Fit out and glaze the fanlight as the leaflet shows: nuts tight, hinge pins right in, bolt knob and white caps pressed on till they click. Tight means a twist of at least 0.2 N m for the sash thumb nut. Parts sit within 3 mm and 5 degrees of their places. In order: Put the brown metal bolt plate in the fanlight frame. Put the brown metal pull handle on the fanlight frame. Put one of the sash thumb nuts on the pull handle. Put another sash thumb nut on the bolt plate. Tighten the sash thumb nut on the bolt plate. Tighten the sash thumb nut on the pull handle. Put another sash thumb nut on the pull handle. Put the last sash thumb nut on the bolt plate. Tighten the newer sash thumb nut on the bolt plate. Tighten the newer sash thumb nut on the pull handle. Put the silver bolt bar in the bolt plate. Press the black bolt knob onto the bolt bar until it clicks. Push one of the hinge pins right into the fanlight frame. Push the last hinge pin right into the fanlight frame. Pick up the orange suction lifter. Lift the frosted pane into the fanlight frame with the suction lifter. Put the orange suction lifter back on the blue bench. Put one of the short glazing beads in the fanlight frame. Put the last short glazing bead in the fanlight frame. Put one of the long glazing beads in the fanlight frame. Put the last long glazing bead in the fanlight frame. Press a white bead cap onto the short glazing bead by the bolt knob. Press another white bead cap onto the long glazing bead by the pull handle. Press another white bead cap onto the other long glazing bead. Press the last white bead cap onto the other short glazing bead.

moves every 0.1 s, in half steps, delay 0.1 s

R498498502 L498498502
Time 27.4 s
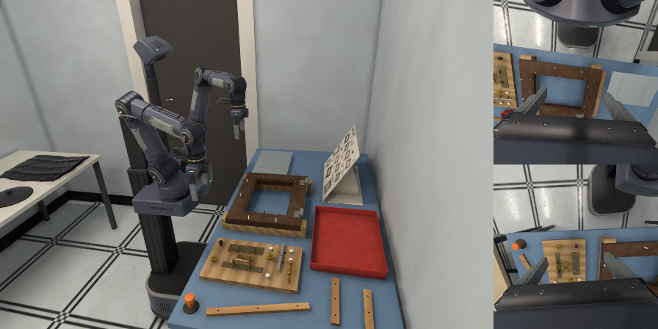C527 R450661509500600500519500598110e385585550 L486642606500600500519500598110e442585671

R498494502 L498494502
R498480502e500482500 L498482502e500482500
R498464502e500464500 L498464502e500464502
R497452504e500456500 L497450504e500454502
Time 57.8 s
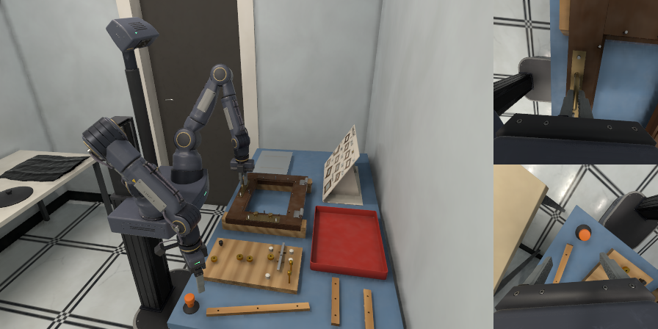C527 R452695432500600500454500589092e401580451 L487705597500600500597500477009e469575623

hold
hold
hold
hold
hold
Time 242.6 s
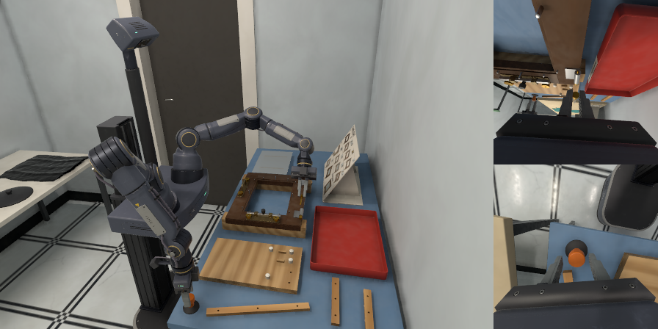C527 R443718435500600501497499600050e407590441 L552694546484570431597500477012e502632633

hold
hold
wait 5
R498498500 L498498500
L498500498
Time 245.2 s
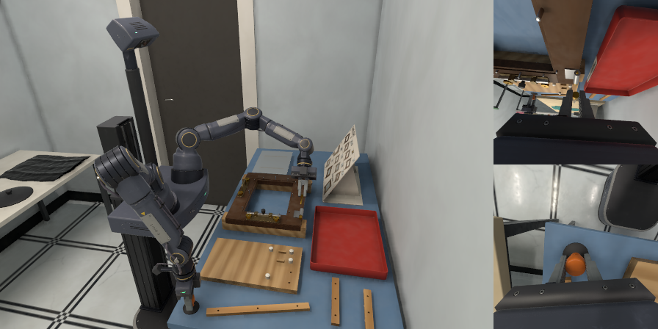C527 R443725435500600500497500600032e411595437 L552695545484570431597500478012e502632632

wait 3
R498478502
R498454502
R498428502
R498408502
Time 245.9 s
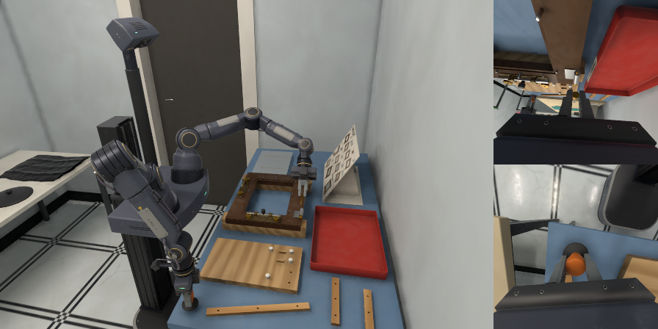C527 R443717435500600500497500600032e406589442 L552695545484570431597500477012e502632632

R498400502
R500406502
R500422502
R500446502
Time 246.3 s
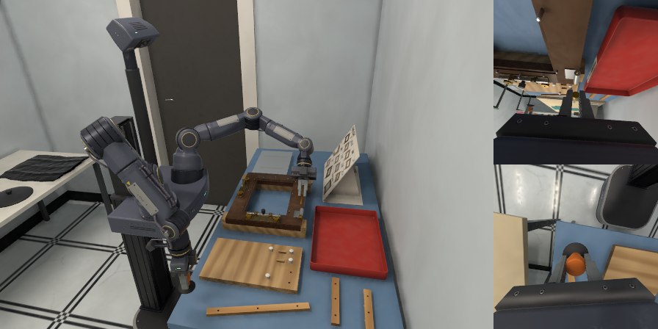C527 R443697435500600500497500600032e398577454 L552695545484570431597500477012e502632632

R498474502
R498490500
hold
hold
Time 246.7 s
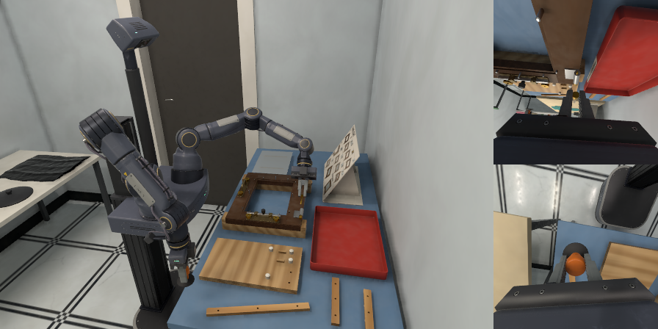C527 R443694435500600500497500600032e397575457 L552695545484570431597500478012e502632632

hold
B500506500
B500516500
B500527500
B500538501
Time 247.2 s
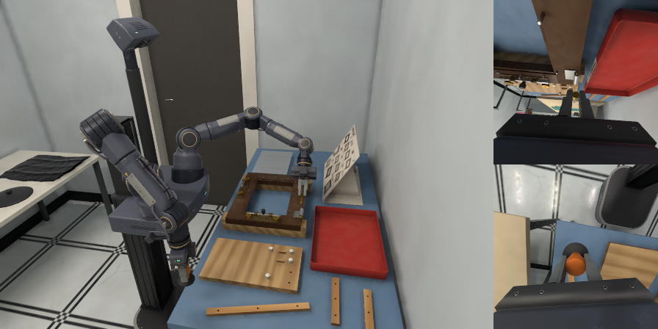C527 R444695439500600500497500600032e399575462 L553695549484571431597500477012e503632638

B500548501
B500556501
B500561501
B500567501
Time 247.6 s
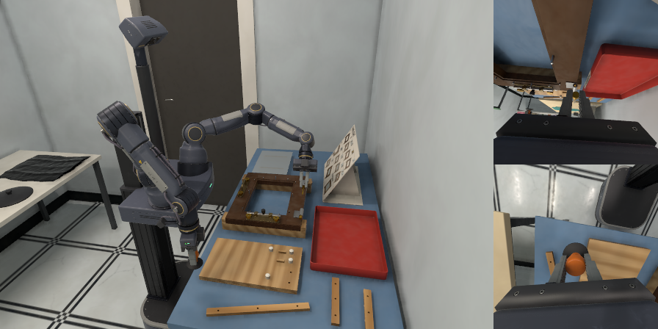C527 R449694460500600500497500600032e404575485 L558695570484571431598500478012e508632661

B499567501
B499568501
B500565501
B500561501
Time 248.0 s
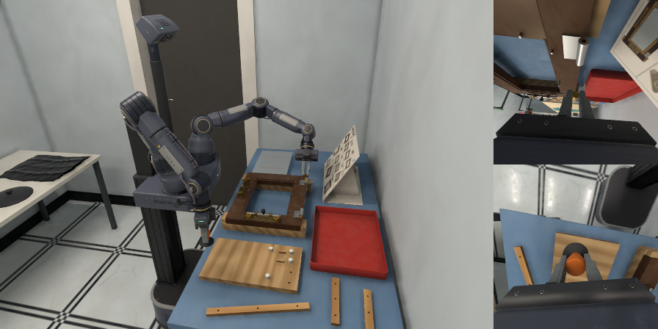C527 R456694488500600500497500600032e411575512 L564695599484570431598500478012e515632688

B500556501
B500547500
B500536500
B500525501
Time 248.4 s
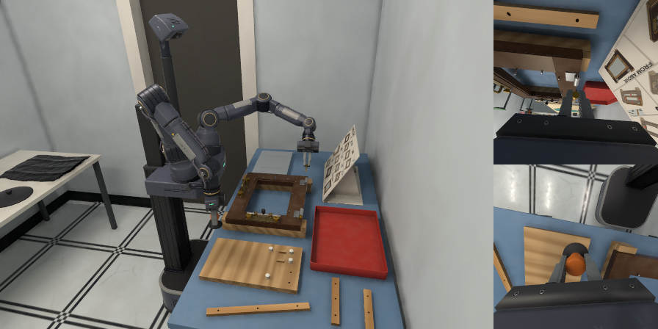C527 R462694511500600500496500600032e416575532 L570695621484570430598500478012e519632709

B500515501
hold
hold
hold
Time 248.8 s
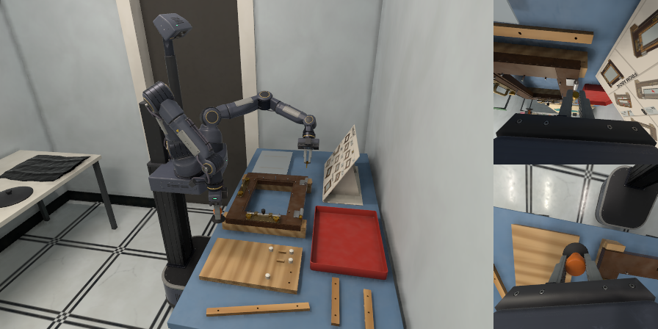C527 R463694515500600500496500600032e417575536 L571695626484570431598500478012e520632713

hold
hold
hold
hold
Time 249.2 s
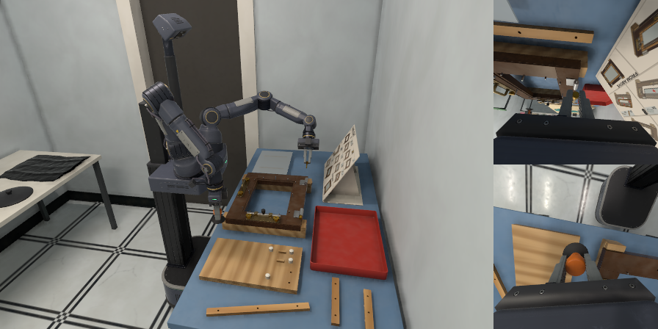C527 R463694515500600500496500600032e417575536 L571695626485570431598500478012e520632713

L500514502
L501532504
L501552504
L503562505500502498500
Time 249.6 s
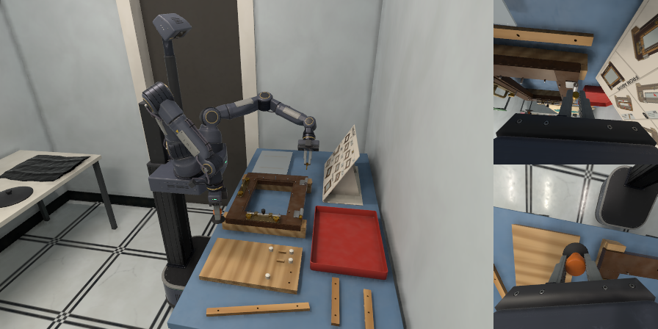C527 R463694515500600500496500600032e417575536 L571699626484570431598500478012e521636712

L503556505
L501538504
L499518504
hold
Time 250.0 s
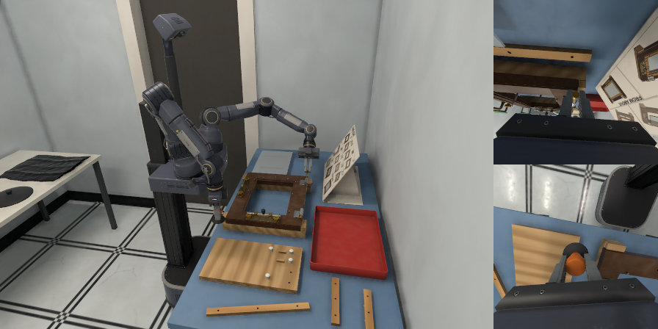C527 R463694515500600500496500600032e417575536 L572710627484571431597500477012e521641711

hold
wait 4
L490500498500498502500
L482500497
L484498499
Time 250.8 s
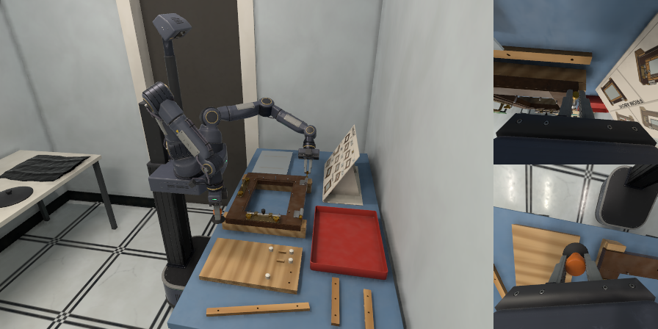C527 R463694515500600500496500600032e417575536 L571710627484571431598500478012e521641711

hold
L498498502498500500500
hold
hold
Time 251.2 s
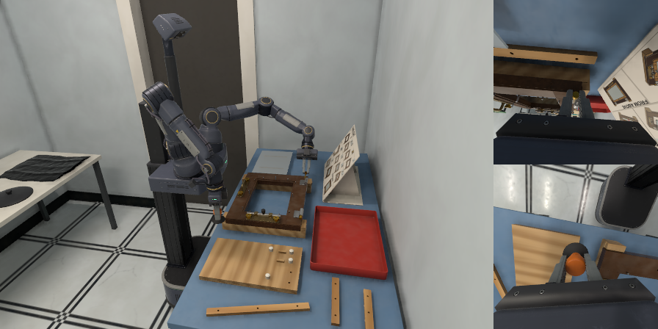C527 R463694515500600500496500600032e417575536 L570710627484570430598500478012e521641712

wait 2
L500498500
L503498496
L503500494502500500500
L503500494
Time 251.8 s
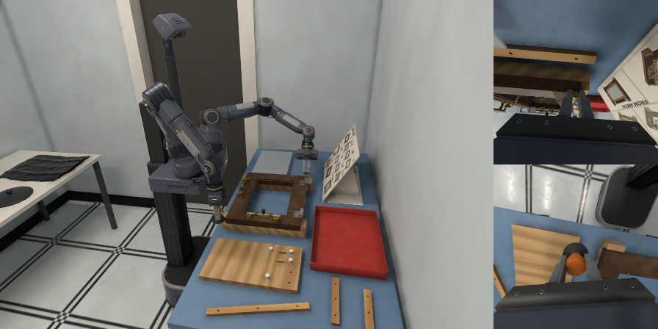C527 R463694515500600500496500600032e417575536 L570710626484570430598500478012e521641711

L501498494
L499498492
L496498489
L494498485
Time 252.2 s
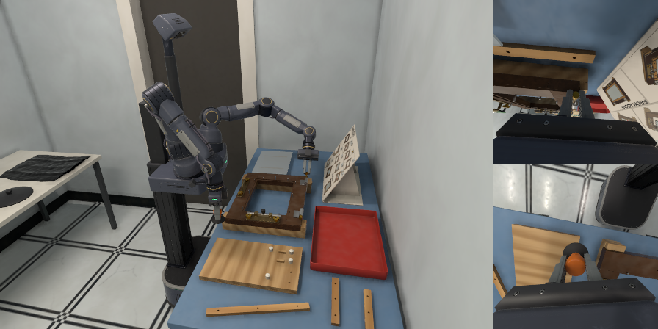C527 R463694515500600500496500600032e417575536 L571710625484571431598501478012e522641710

L498498500500500500500
hold
hold
hold
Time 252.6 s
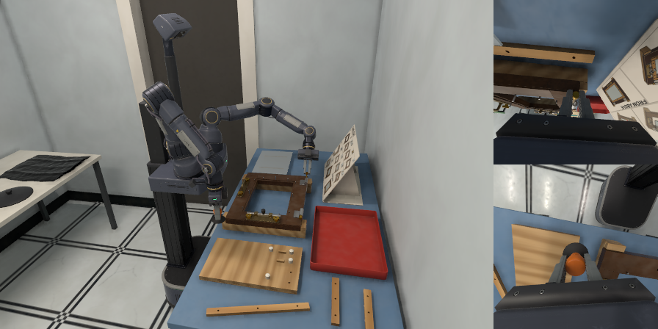C527 R463694515500600500496500600032e417575536 L571710625484571432598501478012e522641710

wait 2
L498498502498500500500
L497498504
L499498506
L499498504
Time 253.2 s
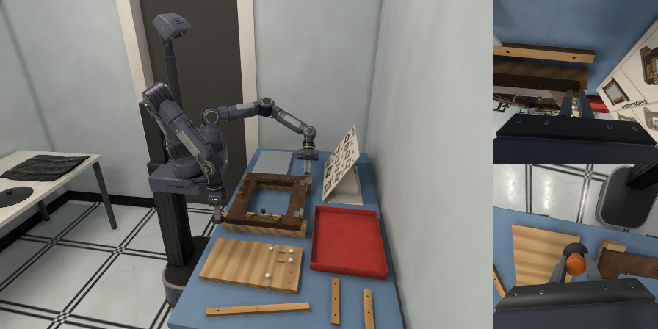C527 R463694515500600500496500600032e417575536 L571710625484571431598501478012e521641710

hold
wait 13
L498498502
L496498501500498498500
L492498499
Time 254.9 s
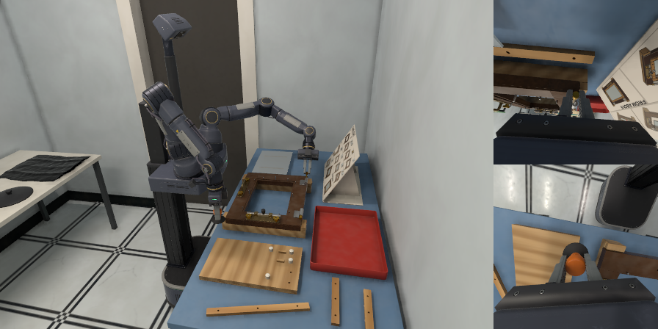C527 R463694515500600500496500600032e417575536 L571710626485571431598500479012e521641711

L492498497498498500500
L495498493498498500500
L495498491
L494498487
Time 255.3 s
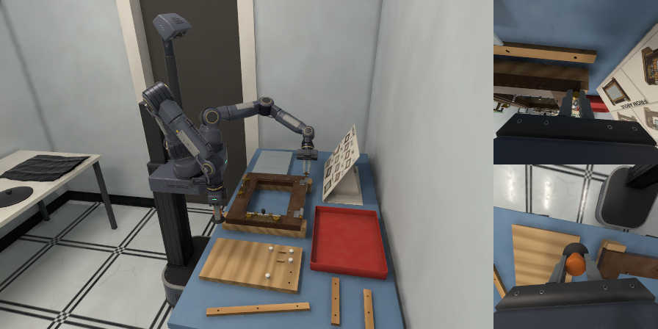C527 R463694515500600500496500600032e417575536 L570710625486571430598500480012e521640712

L492498485
L498498500
hold
hold
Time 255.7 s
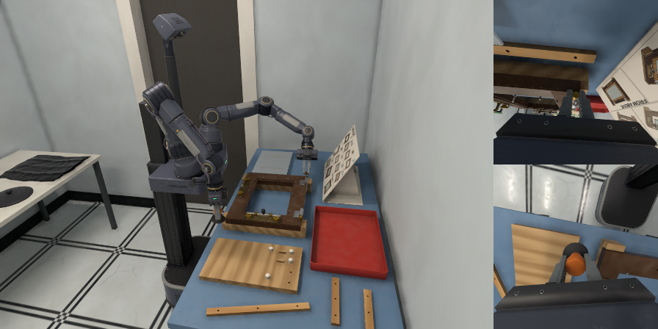C527 R463694515500600500496500600032e417575536 L570710625486571430598499480012e521640712

hold
hold
hold
L494498501
L493498503500498500500
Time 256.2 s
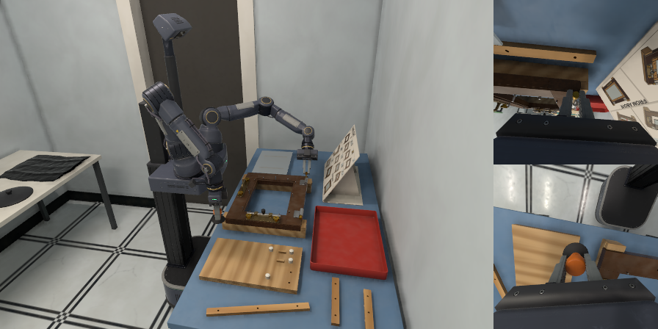C527 R463694515500600500496500600032e417575536 L570710625486570430598500480012e521640712

hold
hold
hold
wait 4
L503498507
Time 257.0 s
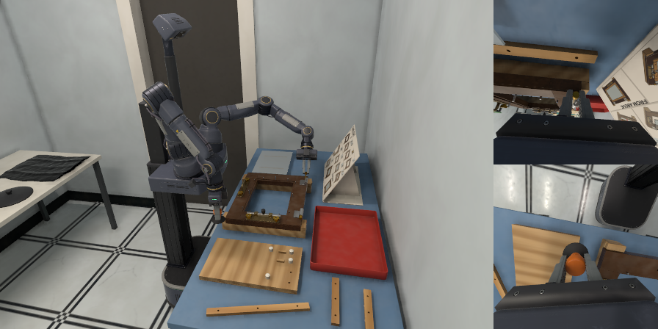C527 R463694515500600500496500600032e417575536 L570710626487571430598500481012e521640713

L506498511
L509496509498502502500
L509496506498504502500
hold
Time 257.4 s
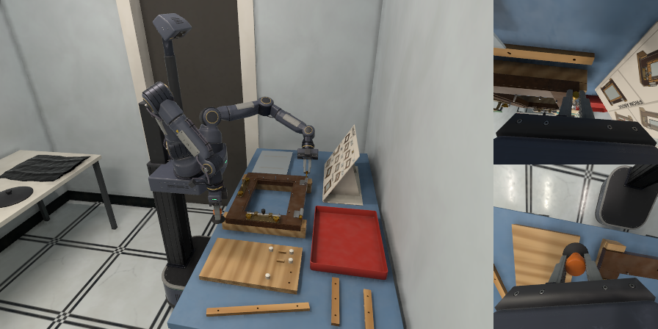C527 R463694515500600500496500600032e417575536 L572710627485570430598500480012e521641712

L502496500
hold
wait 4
L498500500
L497500495502500498500
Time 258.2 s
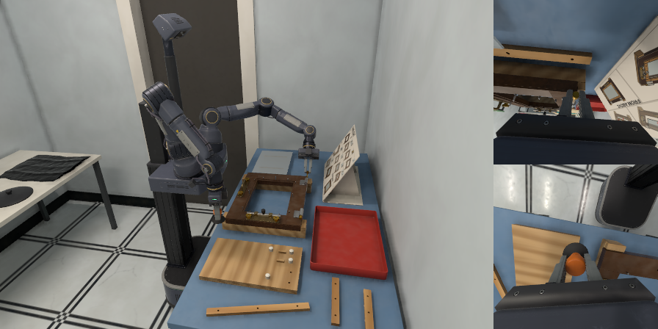C527 R463694515500600500496500600032e417575536 L572710627485570430598500480012e521641711

L497498493
L495498491
L495498491
L496498489
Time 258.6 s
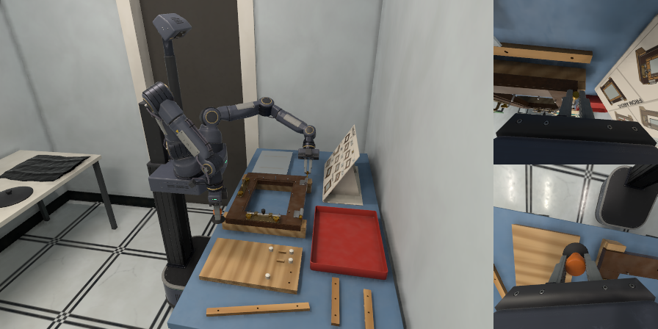C527 R463694515500600500496500600032e417575536 L572710625486571431598500480012e522641710

L495498491
L495500491
L495498493
L497498495
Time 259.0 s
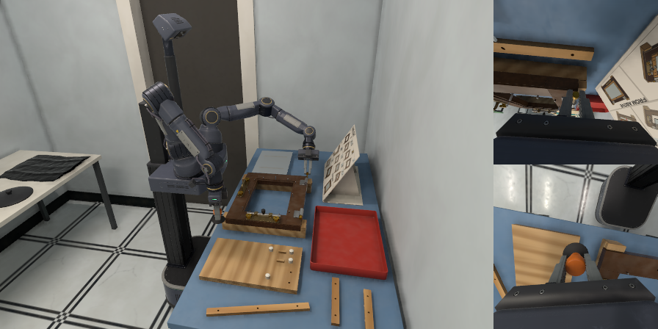C527 R463694515500600500496500600032e417575536 L571710623486571431598500480012e522641709

hold
hold
hold
L496498487
L492498472
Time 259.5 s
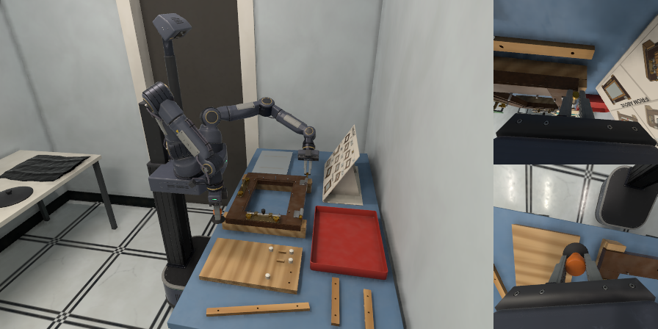C527 R463694515500600500496500600032e417575536 L571710623486571431598500480012e522640709

L488498462
L488500462
L489500468
L492498474
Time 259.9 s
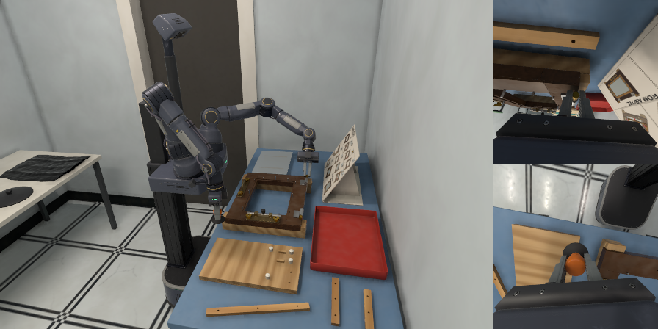C527 R463694515500600500496500600032e417575536 L569710615486571431598500480012e523640704

L493498481
L496498487
L497498493500500500500
hold
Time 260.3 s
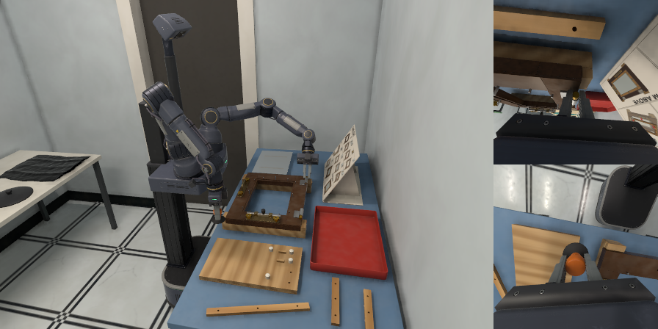C527 R463694515500600500496500600032e417575536 L568710612486571431598500480012e524640702

hold
L498500498500500500514
L498500502500500500512
hold
hold
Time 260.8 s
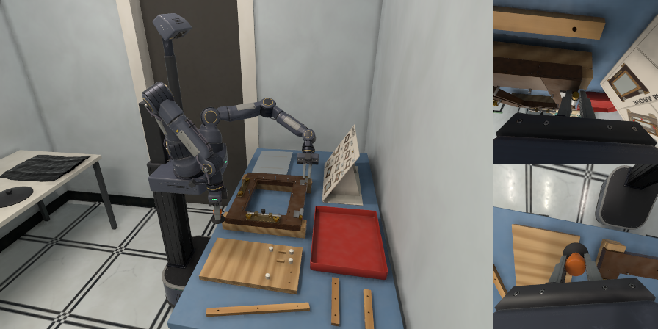C527 R463694515500600500496500600032e417575536 L568710612485571431598500479024e524640702

hold
hold
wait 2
R505492519 L501482516
R513486543 L505462533
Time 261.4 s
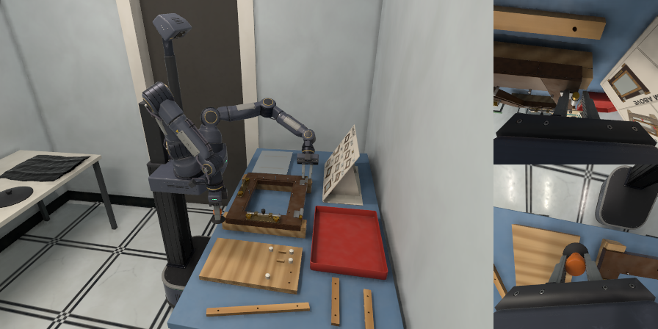C527 R463694515500600500496500600032e417575536 L568710612485571431598500479024e523639703

R525486571500498500500 L504442541
R536492593500494500500 L499434544500498500500
R540496604500494500500 L494450560506488503500
R539498608500496500500 L491474580513478508500
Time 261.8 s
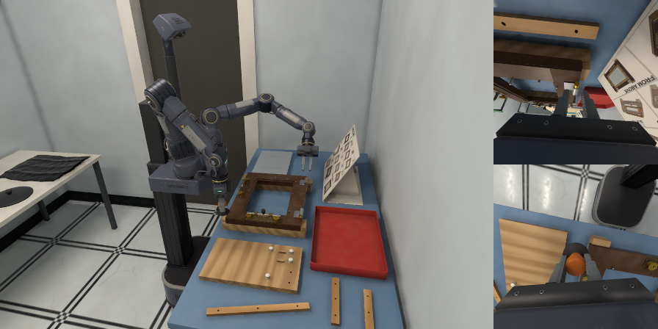C527 R469692531500600500494500600032e421573539 L569698621487571431598500481024e520630711

R537498607502496500500 L486490597516472511500
R540500606502496498500 L486496609517470509500
R540500606500496498500e555516487 L485498617519468509500e454450557
R540498604500496500500 L483498617519468509500
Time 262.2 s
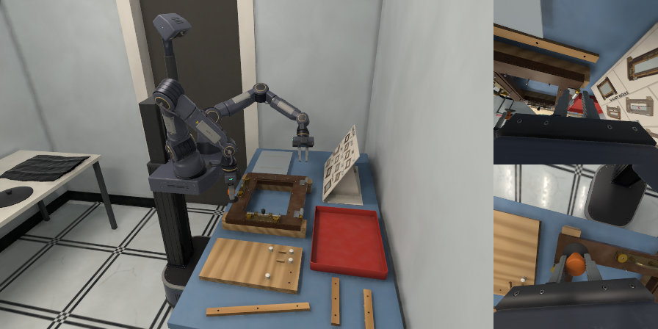C527 R478692554500600500491500600032e430575538 L567696642496579438600508503024e511618724

R540498606502496500500 L485498619519468509500
R540498604502496498500 L485498617517470509500
R540500606500496498500 L485498619518470511500
R538500603500496500500 L483498615518470511500
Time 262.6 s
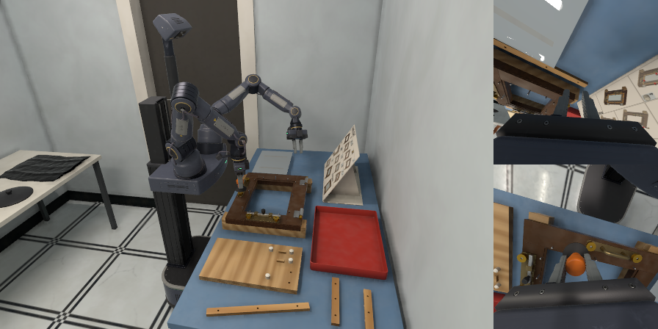C527 R486692576500600500487500599032e448579540 L564696667503586449595512527024e500607731

R538500603502496500500e591528529 L483498617519470509500
R540498604502494500500e587530538 L481498620519468509500
R540498604e581528550 L481498618517468509500
R540498606500496498500e578526559 L481498618517470509500
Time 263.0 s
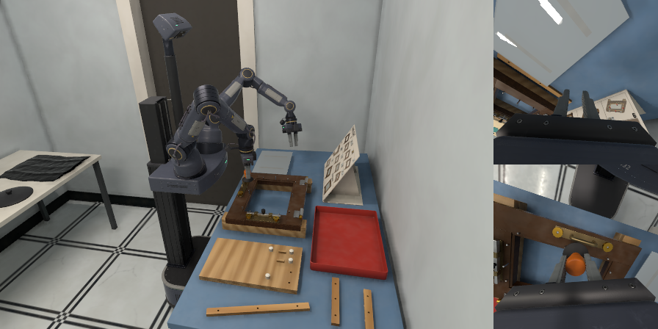C527 R495692598499600500484500599032e466584548 L560696692507592462585514550024e492599735

R540498606500496498500e573528564 L483498619518470511500
R538498603500496498500e566528567 L483496617518470511500
R538498603502496500500 L481496618519468509500
R538498603502494500500 L479496618519468509500
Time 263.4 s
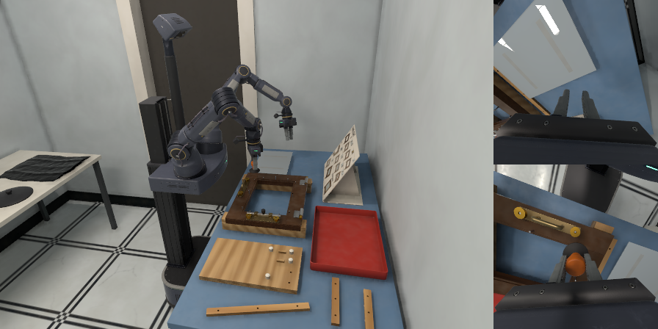C527 R504692621500600499481501598032e480590563 L557696717507597476571512570024e486595736

R540500604500494498500 L481496618519468509500
R538498601500496498500 L482496615519470509500
R538498601502496498500e538540581 L479496616519470509500
R539498599502496498500e532544580 L481496608517472509500
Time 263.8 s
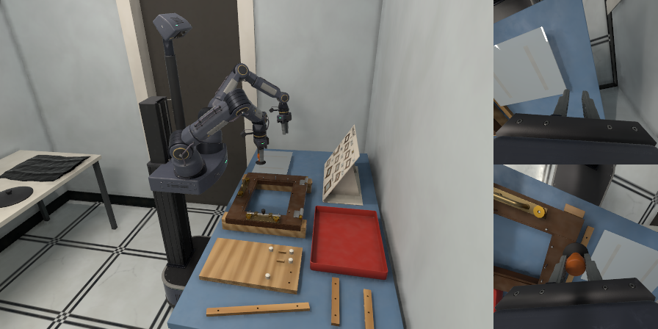C527 R512692643500600500478500598032e489597581 L553696743505599490552506585024e485595737

R539498599500496498500e526544587 L482496588515476506500
R538498601500496498500 L486496561511484506500
R538498601502496498500 L493494531506492503500
R539502599502494498500
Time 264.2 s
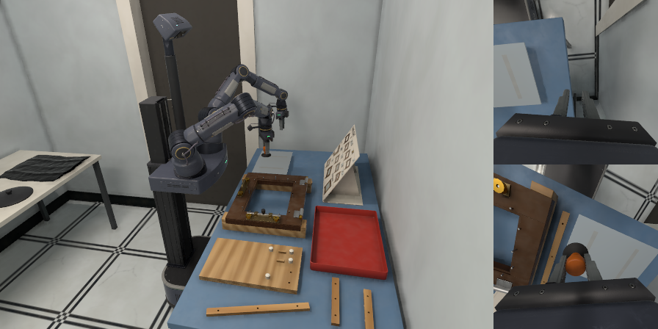C527 R521692665500600500475500597032e493607600 L550695760500600500538500592024e485596738

R537512597500494500500
R534526593500496500500
R525550569500498498500
R515568543
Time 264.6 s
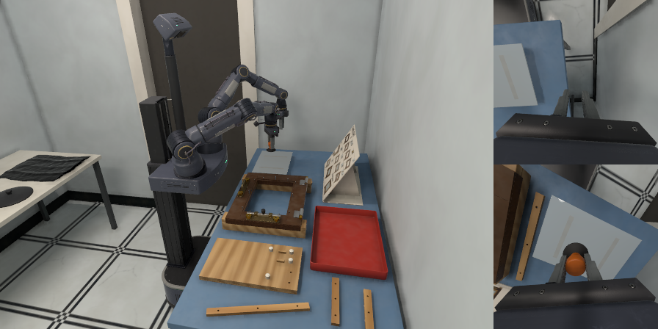C527 R529696686499600500472500596032e492621621 L550695761500600500538500593024e485596738

R507566517e501558529 L498498498
R504552503
R500528498
hold
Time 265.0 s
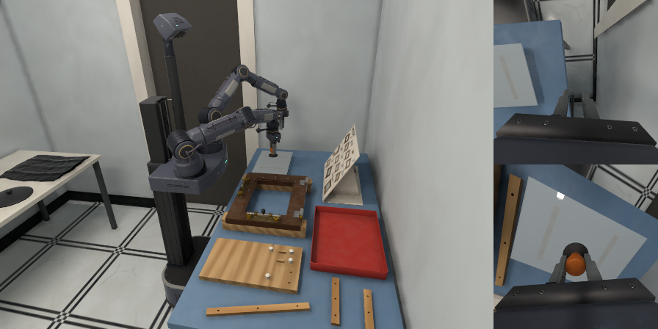C527 R531709690500600500472500596032e492629624 L550695760500600500538500593024e486596738

hold
R496498497
hold
hold
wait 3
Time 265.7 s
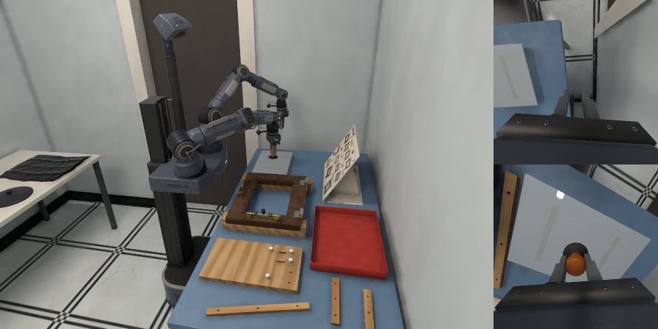C527 R530710690500600500472500596032e492629624 L550695760500600500538500593024e486596738

R499496496 L497498495
hold
R496498497 L496496497
hold
hold
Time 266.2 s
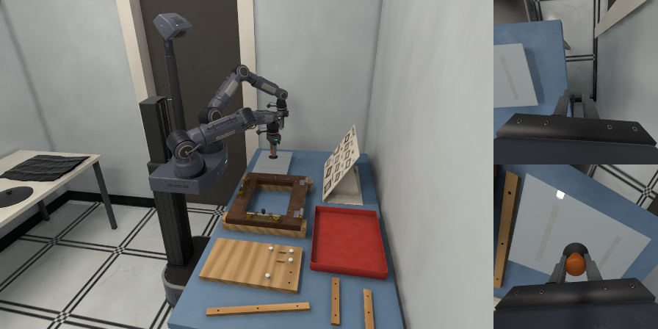C527 R531710689500600500472500596032e492629624 L550695760500600500538500593024e485596738

hold
R498502498
R498506500
R498508500
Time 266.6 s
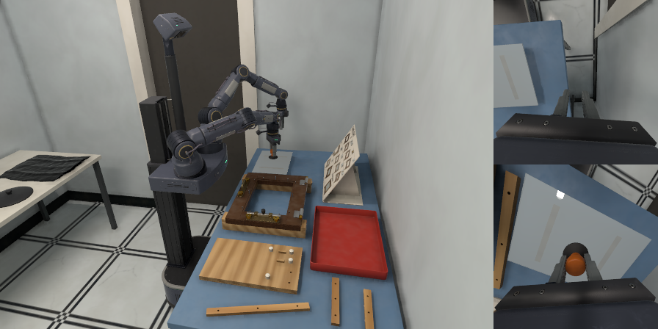C527 R531710689500600500472500596032e492629624 L550695760500600500538500593024e485596738

R496508499
R496510499
R498510498
R498510498
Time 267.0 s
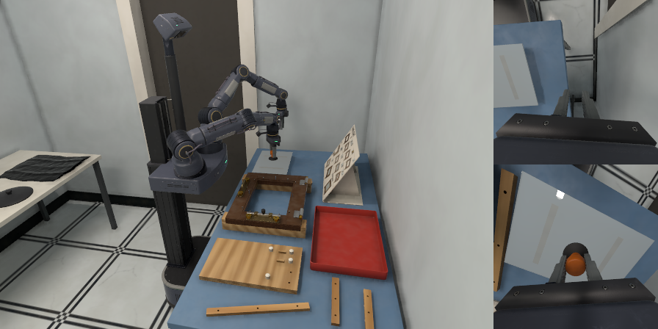C527 R530713690500600500472500596032e492631625 L550695760500600500538500593024e485596738

R498508498
R496508499
R498508500
R498508498
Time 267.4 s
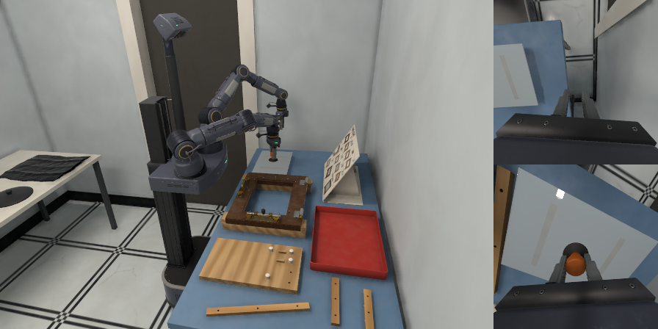C527 R530715690500600500472500596032e492632625 L550695760500600500538500593024e485596738

R496508497
R496510497
R496510497
R498508500
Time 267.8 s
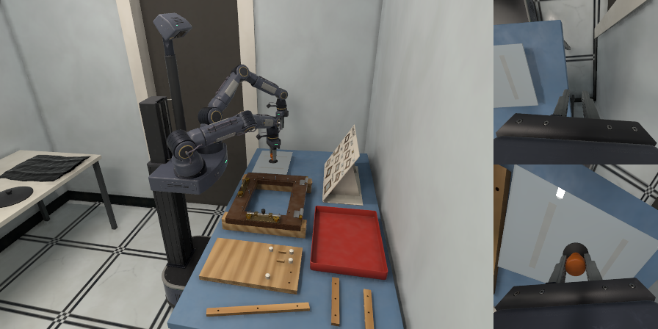C527 R530717690500600500472500596032e492633625 L550695760500600500538500593024e485596738

R498514500
R498498498
R498498500
hold
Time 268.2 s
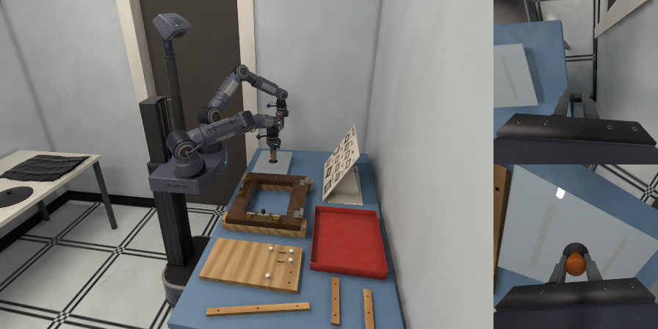C527 R530717690500600500472500596032e492633625 L550695760500600500538500593024e486596738

hold
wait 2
R498490500
R498482500
R498476500
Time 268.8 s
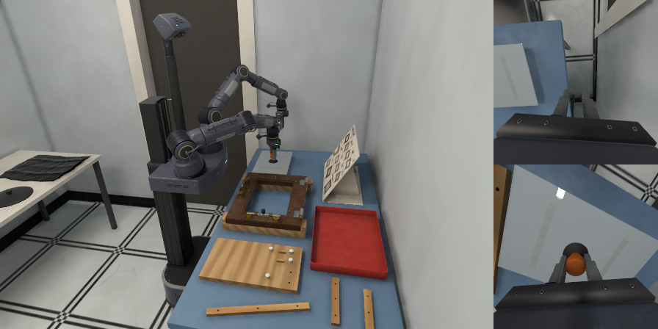C527 R530716690500600500472500596032e492633625 L550695760500600500538500593024e485596738

R496474497
R496480497
hold
R498490500
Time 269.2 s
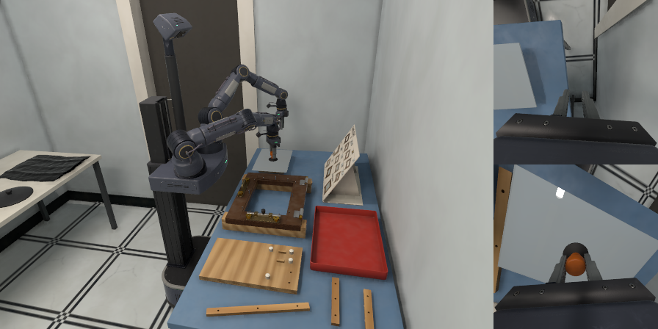C527 R530713690500600500472500596032e492631625 L550695760500600500538500593024e485596738

hold
hold
hold
R496472497
